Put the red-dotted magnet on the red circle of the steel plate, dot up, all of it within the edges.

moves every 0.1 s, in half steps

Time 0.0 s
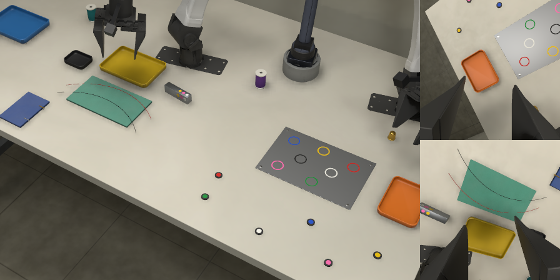C546 R435743554486598486401486499075 L596741479475593474471519594075

hold
R505500493499492502500
R514500484500478504500
R525502472500462509500
R535502461500448511500
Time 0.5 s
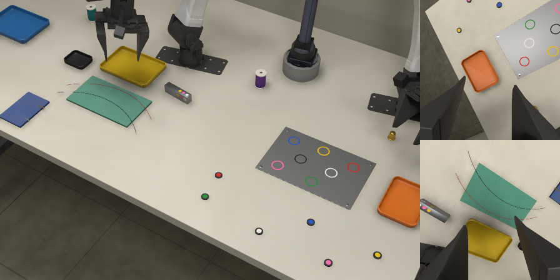C546 R439743551485597483403482481075 L596741479475593474471519594075

R541504452498440514500
R541504451499436517500
R544506449499436517500
R545506448499438517500
R544510449502438516500
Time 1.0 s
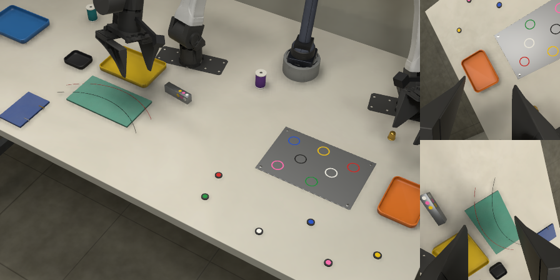C546 R450743538484595473430470435075 L596741479475593474471519594075

R543512451501438518500
R541512452501438518500
R541510451498438519461
R541512451500438520500
R541510446497438521500
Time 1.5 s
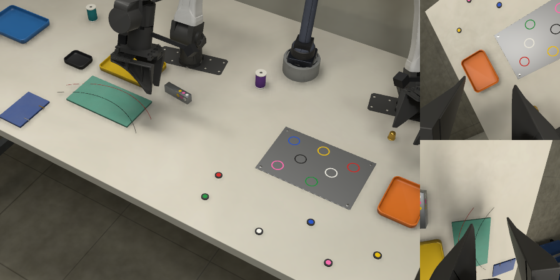C546 R460746526486593465478463410041 L596741479475593474471519594075

R540510443497438523500
R541510446497440523500
R542510444497440523500
R541512446496440524500
R541514446496440524500
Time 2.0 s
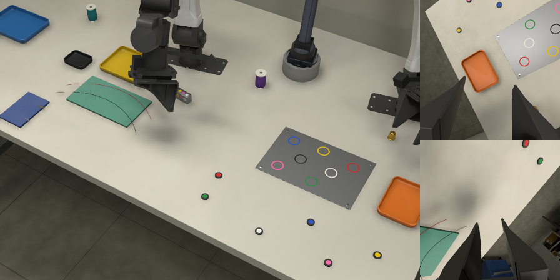C546 R471750513489589456532461414036 L596741479475593474471519594075

R545514448496440524500
R543516447494442524500
R542518449493442525500
R542520449492442527500
R544520449492442527500
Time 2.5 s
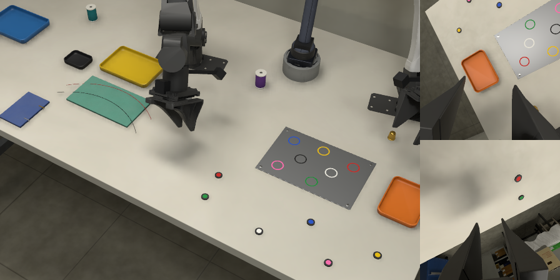C546 R482754501495585447577469444036 L596741479475593474471519594075

R542520449491442526500
R542522449491442526500
R543524451491444526500
R545526452490444528500
R541526457489446526500
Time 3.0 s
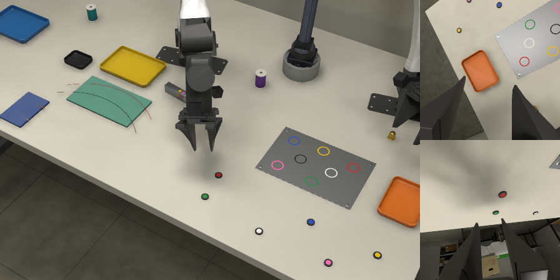C546 R493760490504580440599487489036 L596741479475593474471519594075

R537528462488450523500
R528526471489460519500
R520522478494472515500
R513518490496482509500
R506514496
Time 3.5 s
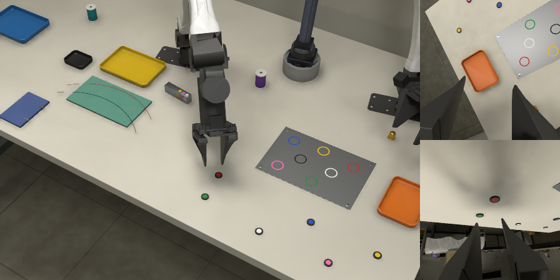C546 R498765484510577437599500515036 L596741479475593474471519594075

hold
hold
R505506502
R510518502501500498500
R515530505501500494500
R515538506501502492500
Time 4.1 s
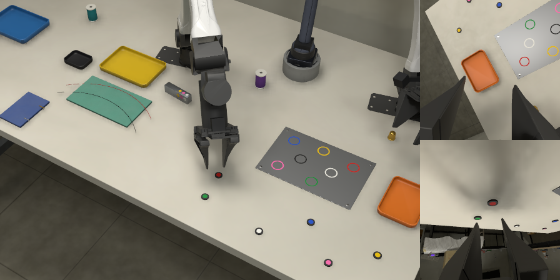C546 R499767484511576436599499515036 L596741479475593474471519594075

R511536505501502494500
R508532501500502496500
R506530501499500497500
R504526502
R504520502
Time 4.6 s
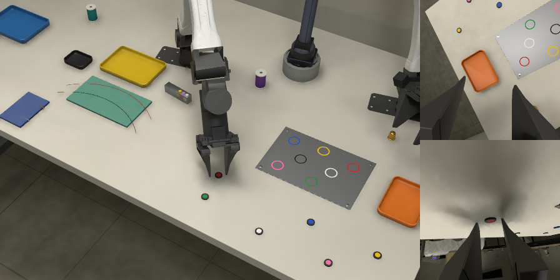C546 R500774484512576436599496514036 L596741479475593474471519594075

R504516502
hold
hold
R505514502503500499486
R505514502503500499478
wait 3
R501512503502498501496
R501510503
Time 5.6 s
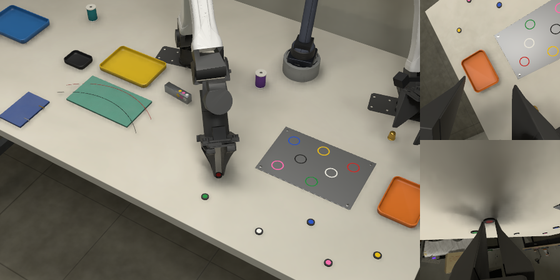C546 R500774484513575436599496514017 L596741479475593474471519594075

R505506502
R512490503
R520472504
R550452505500492500500
R580436502496486498500
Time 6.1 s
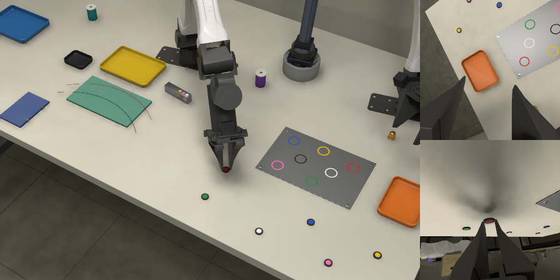C546 R507769486515577438598496518017 L596741479475593474471519594075

R602440501495480498500
R609452505494478499500
R613468506496476500500
R616482505497476501500
R615496507500476500500
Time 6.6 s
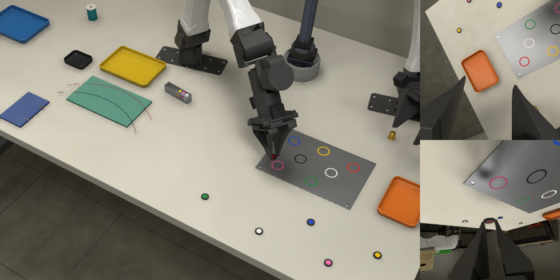C546 R535760487528574439593496537017 L596741479475593474471519594075

R611502512500476500500
R612506510499476502500
R612508508499474502500
R612512508499474502500
R610516509499476502500
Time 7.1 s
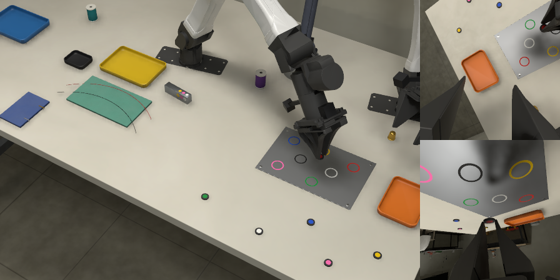C546 R563761489540573445583497556017 L596741479475593474471519594075

R603524510500478500500
R594530509500478500500
R571532507499482502500
R549526504499488502500
R524518504
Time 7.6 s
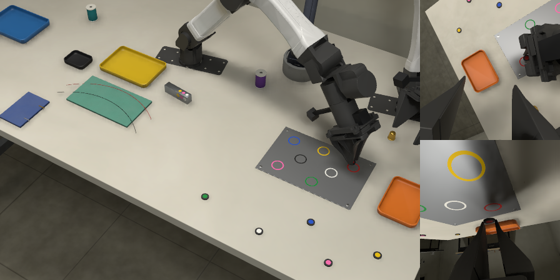C546 R580767490547573450575497567017 L596741479475593474471519594075

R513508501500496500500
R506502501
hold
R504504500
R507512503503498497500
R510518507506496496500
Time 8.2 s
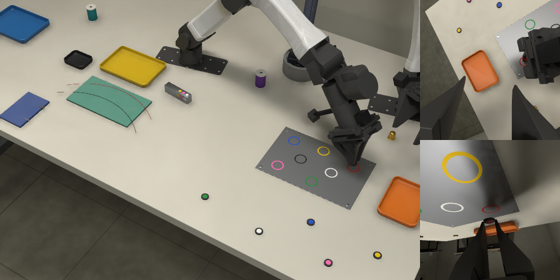C546 R580768490547573451574497567017 L596741479475593474471519594075

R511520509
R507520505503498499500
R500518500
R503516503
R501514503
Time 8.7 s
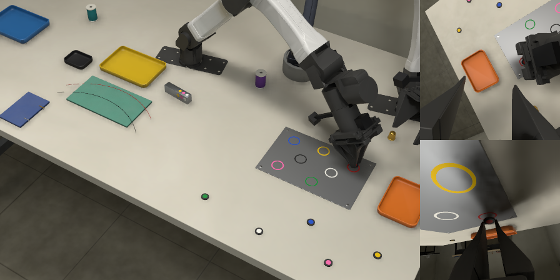C546 R582771491549573453573495568017 L596741479475593474471519594075

hold
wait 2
R498506504
R496502505
R497506507
R498506505
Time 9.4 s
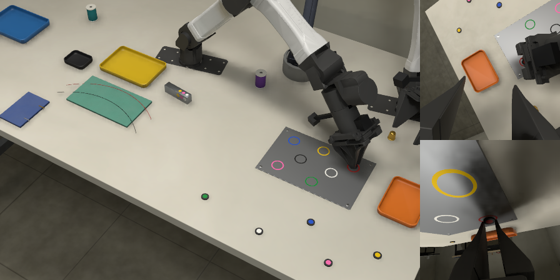C546 R581771491549573453573495568017 L596741479475593474471519594075

R498506504
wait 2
R497504503503500499513
hold
R498504505502500501500
R498504504
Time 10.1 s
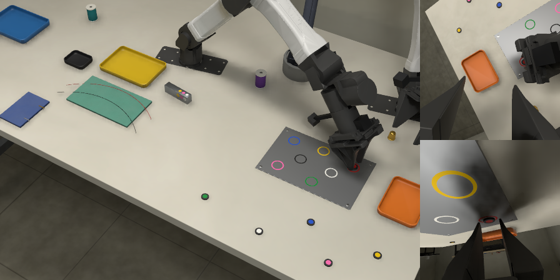C546 R582771492549573453573494568030 L596741479475593474471519594075

R495496502502500501515
R498480504
R491456511502500501530
R478424521
R469402536
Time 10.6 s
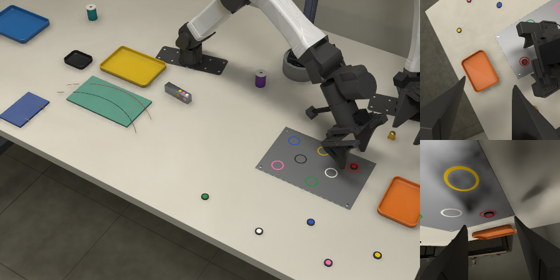C546 R579765494548575455573494568075 L596741479475593474471519594075

R460400541
R459420543
R467450536
R476476524
hold
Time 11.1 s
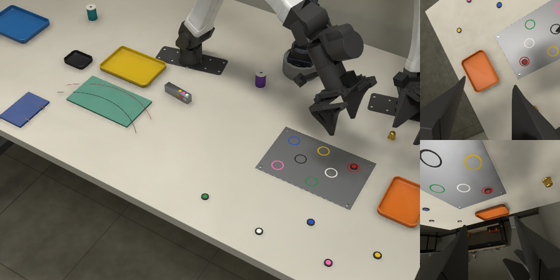C546 R571748501549574454573494568075 L596741479475593474471519594075

hold
hold
hold
hold
hold
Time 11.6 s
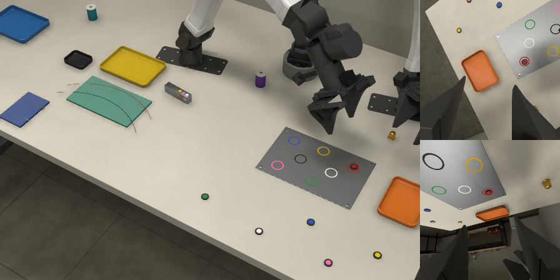C546 R571748502549574454573494568075 L596741479475593474471519594075

hold
hold
hold
hold
hold
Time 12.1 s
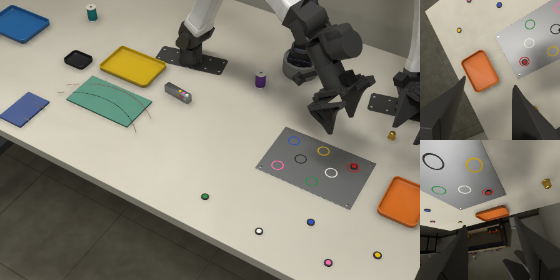C546 R571748502549574454573494568075 L596741479475593474471519594075

done
